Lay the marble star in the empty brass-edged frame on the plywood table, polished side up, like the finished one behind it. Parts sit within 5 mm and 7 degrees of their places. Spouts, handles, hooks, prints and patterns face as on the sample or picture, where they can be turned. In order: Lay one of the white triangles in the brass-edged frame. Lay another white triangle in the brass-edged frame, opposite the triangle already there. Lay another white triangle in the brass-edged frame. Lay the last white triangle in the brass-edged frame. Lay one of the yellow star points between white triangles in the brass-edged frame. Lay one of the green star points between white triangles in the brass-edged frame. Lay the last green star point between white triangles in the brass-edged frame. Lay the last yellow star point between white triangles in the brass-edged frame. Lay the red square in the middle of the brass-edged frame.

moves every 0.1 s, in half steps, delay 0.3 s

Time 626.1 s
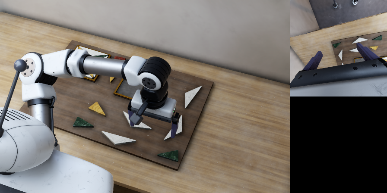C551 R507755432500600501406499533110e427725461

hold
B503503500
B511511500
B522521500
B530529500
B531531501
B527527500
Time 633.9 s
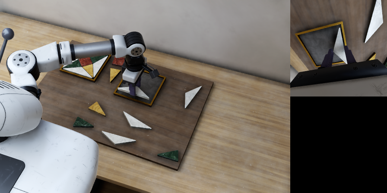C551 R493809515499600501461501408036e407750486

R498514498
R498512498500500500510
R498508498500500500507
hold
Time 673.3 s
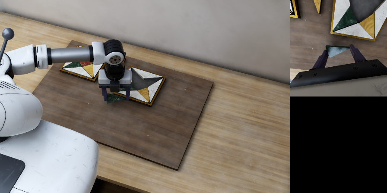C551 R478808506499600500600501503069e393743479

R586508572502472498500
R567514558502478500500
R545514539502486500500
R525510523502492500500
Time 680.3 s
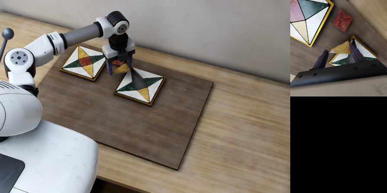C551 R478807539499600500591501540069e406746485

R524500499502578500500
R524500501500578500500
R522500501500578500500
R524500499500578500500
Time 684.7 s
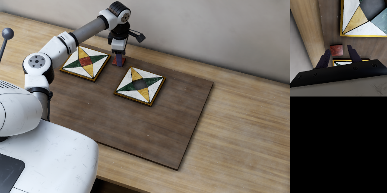C551 R477810557499600500482500402056e418755489

R500502500500500500500
hold
hold
R500506500
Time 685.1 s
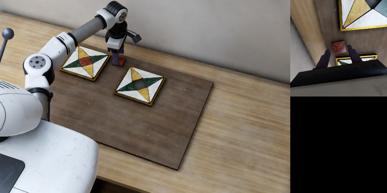C551 R475811559499600501474500403056e418756489

R500512498
R500518498
R500518500500500500482
R500512502
R500506500
R500502500
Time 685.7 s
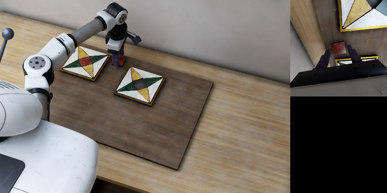C551 R475814558499600501474500403056e417757489

hold
hold
hold
R500500500500500500491
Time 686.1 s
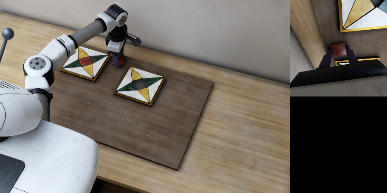C551 R475815559499600501474501403044e417758490

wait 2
R500488500
R502476498500498500500
R512464484500490500500
R523462463500480500500
R539470439500466500500
R552482421500456500500
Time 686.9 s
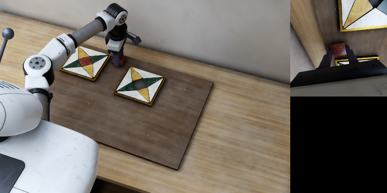C551 R475813559499600501475500403043e417757489

R564492406500448500500
R566498400498444500500
R558506411498448500500
R546512429500458500500
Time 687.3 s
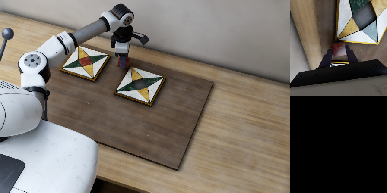C551 R482807548499600501496501400043e415753488

R531514451500472500500
R519510472500484500500
R508504488498492498500
hold
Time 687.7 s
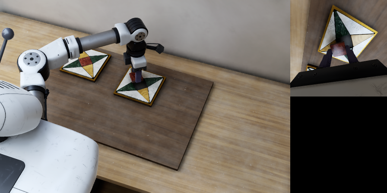C551 R494808530498600501530502405043e415751488

R500500500
hold
hold
hold
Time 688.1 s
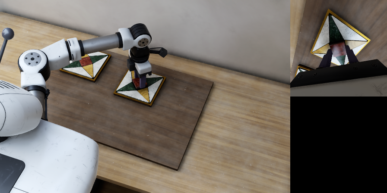C551 R497810526499600501538501407043e415751488

hold
R500504502
R500508504
R500510504
R500510502
R500510500
R500510500500500500510
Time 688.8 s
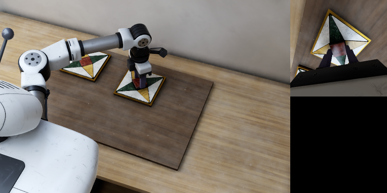C551 R497810526499600500538501407043e415751488

R500506500500500500504
R500504500
hold
hold
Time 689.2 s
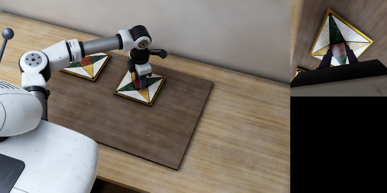C551 R497812527499600500538501407043e415752489

hold
hold
hold
R500488500
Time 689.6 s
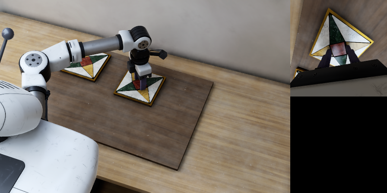C551 R497813527499600501538501407047e415753489

R500474500
R500452498
R502436496500500500523
R504418494e506466494
R506408492e512464494
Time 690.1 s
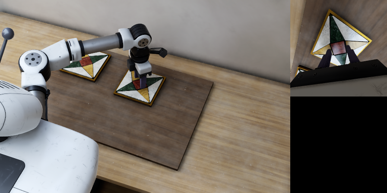C551 R497810527499600500538501407047e416751488

R508410488
R508420486
R506442488
R504462490
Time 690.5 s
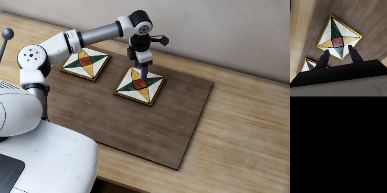C551 R498793525499600501538501407067e417745487

R504482494
hold
R500500500
hold
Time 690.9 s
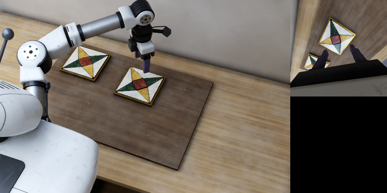C551 R499782523499600501538501407070e418739486

hold
hold
hold
hold
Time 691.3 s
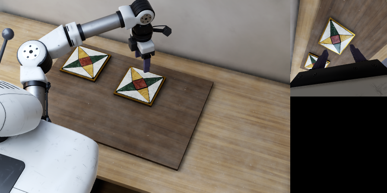C551 R499781523499600501538501407070e418738486

hold
hold
hold
hold
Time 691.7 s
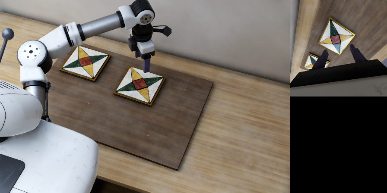C551 R499781523499600500538501407070e418738486

hold
hold
hold
hold
